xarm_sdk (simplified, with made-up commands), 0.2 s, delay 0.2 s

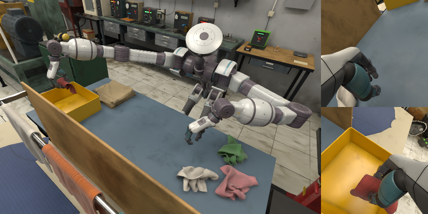R 871 -688 194, -38 2 -93, 93 1 -38, 25, tips 21 35 154, 30 80 155, 6 81 154. L 659 257 106, -1 0 -100, -82 57 1, 20, tips 21 -38 153, 30 -78 154, 6 -79 154. Base. Camera 1312 462 825, -65 -45 -61, -60 80 5
right.set_servo_cartesian([871.1, -688.5, 193.6, -157.9, -1.1, 90.1])
right.set_gripper_position(179)
right.move_thumb(21.3, 35.1, 153.7)
right.move_index(30.3, 79.6, 154.7)
right.move_middle(6.1, 81.4, 154.1)
left.set_servo_cartesian([658.7, 256.8, 105.5, 179.7, -0.2, -124.9])
left.set_gripper_position(144)
left.move_thumb(21.4, -38.0, 152.6)
left.move_index(29.6, -78.2, 154.4)
left.move_middle(5.7, -78.8, 154.2)
base.move(0.0, 0.0, 0.0)

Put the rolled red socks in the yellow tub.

right.set_servo_cartesian([871.3, -705.4, 174.6, -157.0, -0.1, 89.8])
right.set_gripper_position(161)
right.move_thumb(21.0, 37.4, 153.1)
right.move_index(30.2, 77.9, 154.1)
right.move_middle(6.1, 80.6, 153.9)
left.set_servo_cartesian([658.8, 257.1, 105.4, 179.8, -0.2, -125.0])
left.set_gripper_position(146)
left.move_thumb(21.5, -37.6, 152.6)
left.move_index(29.7, -78.2, 154.3)
left.move_middle(5.7, -78.2, 154.2)
base.move(0.0, -0.1, 0.0)
